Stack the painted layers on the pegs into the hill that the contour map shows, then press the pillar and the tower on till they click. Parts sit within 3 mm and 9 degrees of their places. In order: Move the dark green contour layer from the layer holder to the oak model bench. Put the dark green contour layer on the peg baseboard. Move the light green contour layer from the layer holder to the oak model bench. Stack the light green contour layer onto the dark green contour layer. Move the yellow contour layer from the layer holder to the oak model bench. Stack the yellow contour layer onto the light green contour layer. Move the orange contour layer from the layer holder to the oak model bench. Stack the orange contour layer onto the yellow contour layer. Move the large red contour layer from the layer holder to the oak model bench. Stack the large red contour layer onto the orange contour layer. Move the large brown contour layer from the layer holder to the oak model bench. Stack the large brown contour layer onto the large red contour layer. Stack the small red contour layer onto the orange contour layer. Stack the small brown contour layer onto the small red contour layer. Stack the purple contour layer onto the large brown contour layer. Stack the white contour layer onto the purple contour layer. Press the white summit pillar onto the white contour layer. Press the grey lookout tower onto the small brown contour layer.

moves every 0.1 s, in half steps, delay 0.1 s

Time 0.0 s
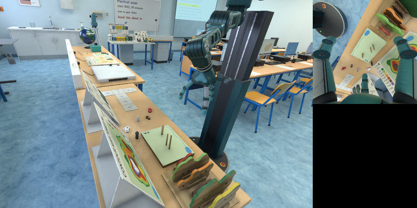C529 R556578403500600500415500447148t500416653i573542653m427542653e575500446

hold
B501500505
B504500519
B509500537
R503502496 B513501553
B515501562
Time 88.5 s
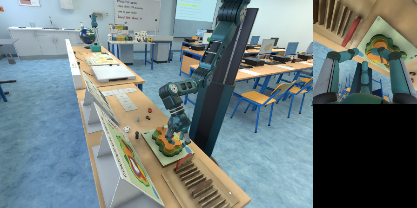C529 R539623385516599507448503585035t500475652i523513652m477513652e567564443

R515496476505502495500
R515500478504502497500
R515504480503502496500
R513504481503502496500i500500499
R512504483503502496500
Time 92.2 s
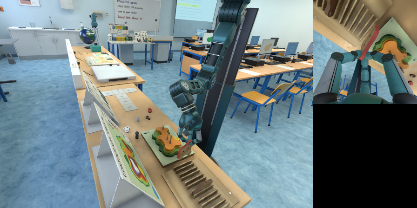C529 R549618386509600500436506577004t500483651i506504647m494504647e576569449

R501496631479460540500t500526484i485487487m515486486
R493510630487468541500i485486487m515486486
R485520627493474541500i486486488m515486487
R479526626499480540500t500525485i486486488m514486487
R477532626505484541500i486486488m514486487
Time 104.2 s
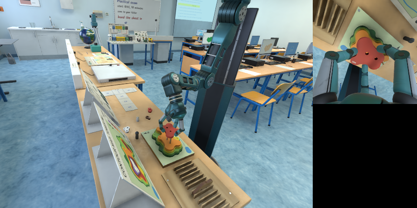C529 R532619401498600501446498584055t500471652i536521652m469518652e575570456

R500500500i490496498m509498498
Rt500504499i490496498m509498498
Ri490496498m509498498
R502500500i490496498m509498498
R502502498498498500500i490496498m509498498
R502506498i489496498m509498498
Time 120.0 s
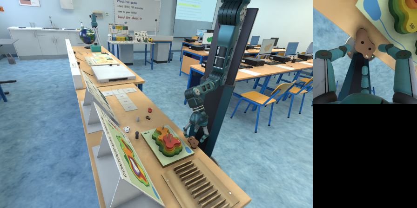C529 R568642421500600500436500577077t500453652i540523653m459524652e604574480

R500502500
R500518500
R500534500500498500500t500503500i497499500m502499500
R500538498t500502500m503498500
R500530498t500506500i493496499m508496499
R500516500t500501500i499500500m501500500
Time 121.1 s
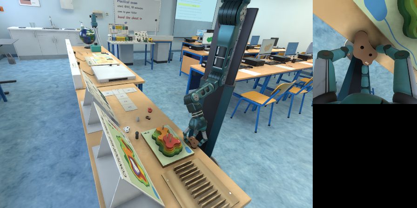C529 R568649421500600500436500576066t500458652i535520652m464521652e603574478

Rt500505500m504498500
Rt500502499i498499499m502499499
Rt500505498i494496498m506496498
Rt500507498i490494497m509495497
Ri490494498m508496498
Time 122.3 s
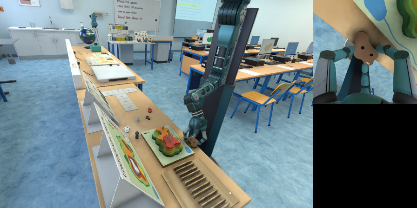C529 R568647420500600500435500576059t500462652i535520652m469518652e603574478

R453406474499492496500m506499499
R438404468498492498500i491494498m505499499
R426410462498494500500i491494498m505499499
R416430463i491494498m505499499
R414456466i491494498m505499499
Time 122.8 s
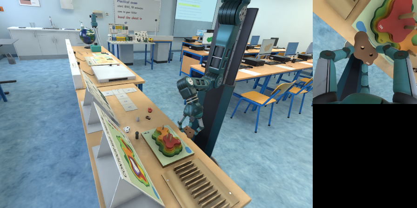C529 R555624413501600498431503572059t500462652i534520652m469518652e592574469

R421484473502502502500i491494498m505499499
R430502479504504503500i491494498m505500499
R444510483504506503500i491494498m505500499
R457510486i491494498m504500499
R476506495i491493498m504500499
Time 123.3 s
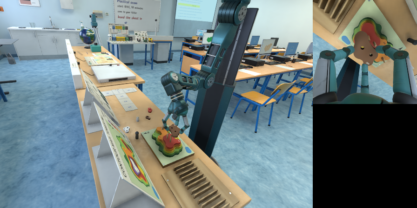C529 R535619406501600500433501574058t500462652i534520652m470517652e576570457

R492502499500502502500i491493498m504500499
Ri492493498m504500499
Ri492493498m504500499
Ri492493498m504500499
R500500500500498500500i492493498m504500499
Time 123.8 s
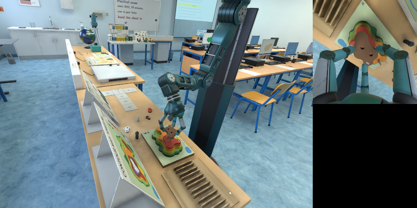C529 R532620405500600500434500575059t500462652i534520652m469518652e574570456

R500504498i492493498m505500499
R500514498i492493498m505500499
R500522500i492493498m506500499
R500534502i492493498m506500499
R500544502i492493498m506500499
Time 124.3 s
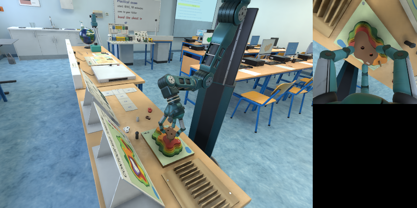C529 R532623405500600500433500574060t500462652i535520652m468518652e574570456

R500544500i492493498m506500499
R500536500i492493497m506500499
R500518500i491493497m506500499
Ri491493497m507500499
Ri492493498m507500499
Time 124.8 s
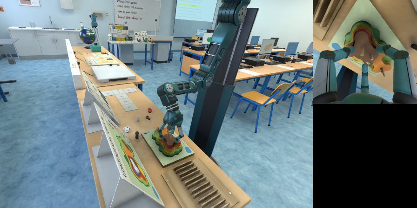C529 R531632405500600500433500574060t500462652i535520652m468519652e574570456

Ri492493498m507500499
Rt500503499i494495498m505500499
Rt500501500i498498500m502500500
Rt500499500i501500500m499500500
Rt500499500m499501500
Rt500498500i501501500m498501500
Rt500497500i502501500m498501500
R500502500t500494500i505503500m494503500
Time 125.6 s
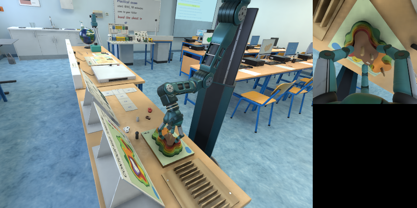C529 R532632405500600500433500574064t500460652i537521652m466520652e574570456

Rt500493500i505503500m493504500
R500500500i503502500
hold
hold
hold
R496478512498502500500
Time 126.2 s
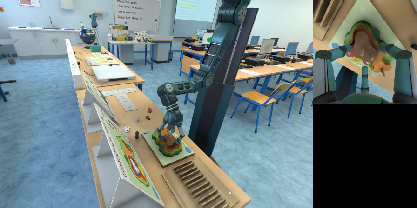C529 R532632405500600500433500574078t500453652i541524652m459523652e574570456

R492458531497508496500
R481456564495518491500
R474464593495528489500t500503500i498499500m502499500
R463478614497534492500t500508500i493496500m507496500
R457494624501536492500t500512500i490494500m510494500
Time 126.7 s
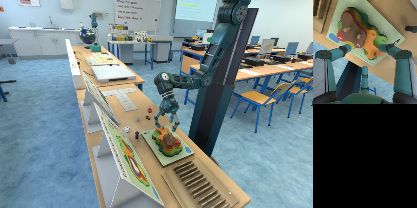C529 R527623420505600495446507584076t500454652i540523652m460523652e575571462

R455506625503536494500t500504500i497498500m503498500
R455514625503536496500t500504499i494497499m505497499
R457522625504534499500t500502500i498499500m502499500
R457526624506534501500t500504500i496498500m504498500
R457530624508534503500t500500501i499499500m501500500
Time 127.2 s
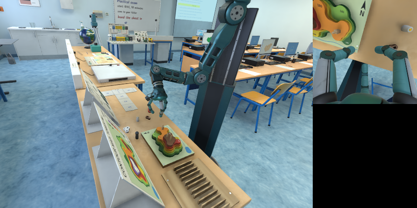C529 R515626454507600494476508597057t500464652i532518652m468518652e573571472

R459532624508534503500t500504500i494496499m506497499
R462536616508532503500t500500501i499500500m501500500
R466538606507530505500t500504499i495497499m504497499
R472538589507528505500t500499500i501501501m499501501
R480538576507524505500
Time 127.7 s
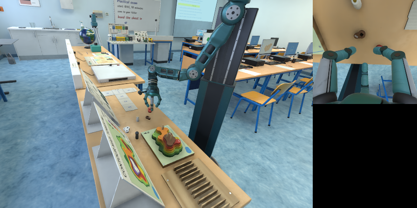C529 R505635484503600497506503600048t500467652i528516652m472516651e567568482

R486532559505520505500
R488524543505516505500
R493514523
hold
hold
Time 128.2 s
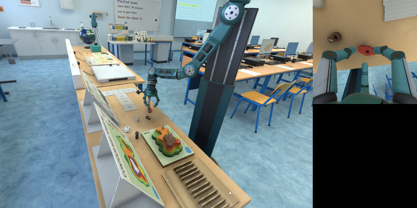C529 R502641496500600500519500598051t500466652i529517653m471517653e563566487

R502500498500500500500
R502504500
R500518500
R500532500t500502500i497498500m503499500
R500536498i497498499m503498499
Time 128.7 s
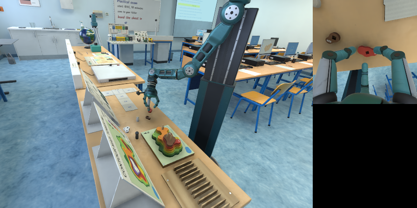C529 R502644496500600500519500598051t500466652i529517653m471517653e563566488

R500532500t500505499i492496498m507496498
R500518500t500503500i499499500m502499500
Rt500503499i497498499m503498499
Rt500505499i494496498m506496498
Rt500506499i492496498m507496498
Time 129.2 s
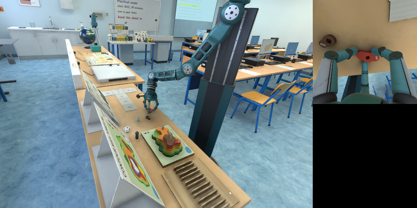C529 R502649496500600500519500598040t500470652i524514652m476514651e560565489

Rt500505499
Rm506497498
hold
hold
R499484496504488503500
R499466490505472507500
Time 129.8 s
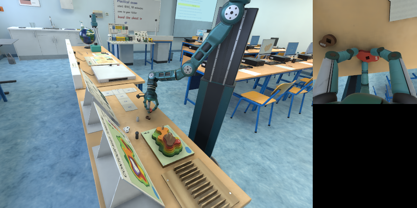C529 R502649496500600500519500598036t500472652i522513652m477513651e560565489

R500466484509454511500
R503474478514440516500
R504480470516430518500
R506482467516426518500
R509486465514426516500
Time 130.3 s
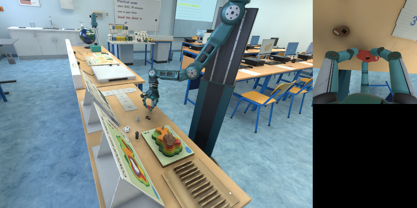C529 R502642491486599507475489596036t500472652i522513652m477513651e566568483

R509488463514426516500
R509488461514426518500
R511486461516426518500
R511486461516426516500
R511486459514426516500
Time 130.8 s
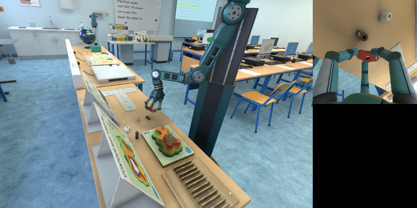C529 R504638481465594504423469556036t500472652i522513652m477513651e575572477

R511486459514426514500i494497498
R511486459514426514500
R512484457514426514500
R514484457515426512500
R514482457517426510500
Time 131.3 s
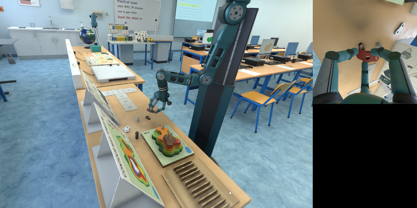C529 R507634470455589488412454490036t500472652i522512652m477513651e583573473

R512480457517424510500
R514482457515424510500
R512482457515424508500
R514480457517426506500
R512480457519426507500
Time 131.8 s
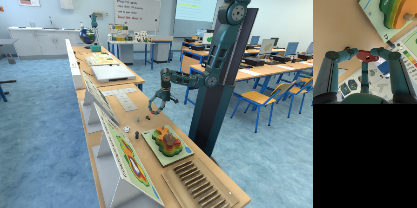C529 R511629458462588471446453430036t500472652i522512652m477513651e588574471

R512480457519424507500
R512480457520424505500
R512482457520426503500
R512484457520426503500
R512486457522426503500
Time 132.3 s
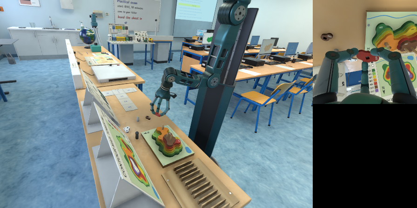C529 R515624446481592467508468406036t500472652i522512652m477513651e589574470

R512488457522426503500
R510492457522426503500
R509496459524428503500
R509502461524432503500
R507506465522440503500
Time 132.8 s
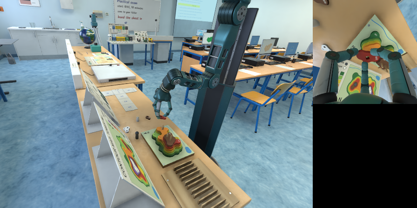C529 R518621435498598481569488429036t500472652i522512652m477513651e588574467

R506510471518448502500i494498498
R505512476516456502500i494498498
R505510480512466502500i494498498
R502508484508474501500i494498498
R501504492504486501500i494498498
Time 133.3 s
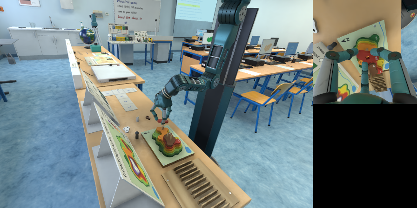C529 R520624428500600498594499466036t500472652i522512652m477513651e587574465

Ri494498498
R500500500500500500500i494498498
Ri494498497
Ri493498497
R502502500i494498498
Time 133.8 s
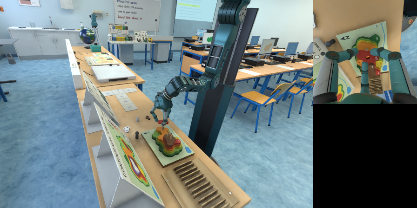C529 R520624427500600500596500472036t500472652i522512651m477513651e587573464

R502504498i494498498
R502514498i494498498
R500522500i494498498
R500532502i494498498
R500536500i494498498
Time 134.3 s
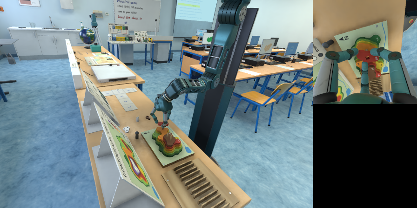C529 R520628427500600500596500472036t500472652i522512651m477513651e587574464

R500534500i494498498
R500526500i494498498
R502514500i494498498
Ri494498498
Ri494498498
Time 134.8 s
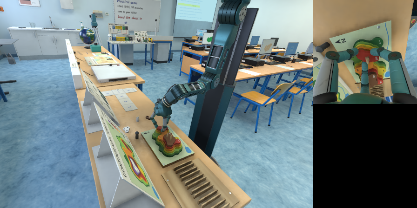C529 R520635427500600500596500472036t500472652i522512651m477513651e587574465

Ri494498498
Rt500503499i495499498m504497498
Rt500501500i498500500m501499500
Rt500499500i501500500m499500500
Rt500498500i501501500m499501500
Rt500498500i502501500m499501500
Rt500497500i502501500m498501500
Rt500497500i504502500m497502500
Rt500497500i505503500m497502500
Rt500498500m497502500
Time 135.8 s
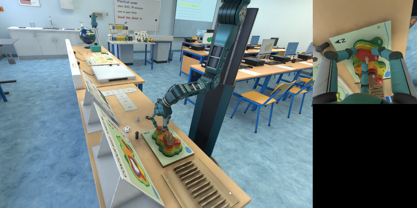C529 R520635427500600500596500472043t500468652i524514652m474515652e587574465

Rt500498501i504502501m497502501
hold
hold
R487482508500506500500
R471466522498514502500
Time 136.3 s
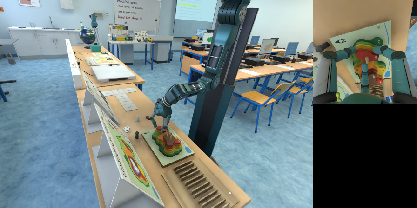C529 R520634427501600500596499471052t500466653i529517652m470517652e587574465

R450466546498526502500
R434480572498536502500t500504500i498499500m502499500
R435502596498538502500t500506500i496498500m504498500
R447520612502534500500t500506500
R463532614504530501500t500504500i496498500m504498500
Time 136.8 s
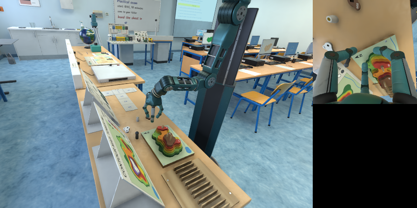C529 R506630445499600498584499446046t500470653i527516652m472516652e581573465

R472536605504526501500t500502499i498499499m502499499
R482538588504522501500t500505498i494496498m506496498
R486536575502520498500t500501500i499500500m501500500
R490530559502516498500t500503499i496498499m504498499
R492522543502510500500t500505499i494497498m506497498
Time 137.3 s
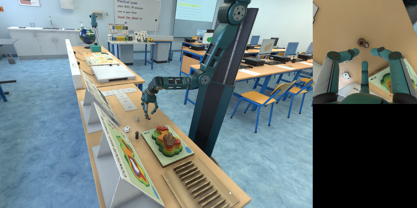C529 R499639470501600499570499429035t500475652i523513651m477513651e576572469

R497514524t500499501i501500501m500500501
Rt500497501
hold
hold
R500518500500502500500
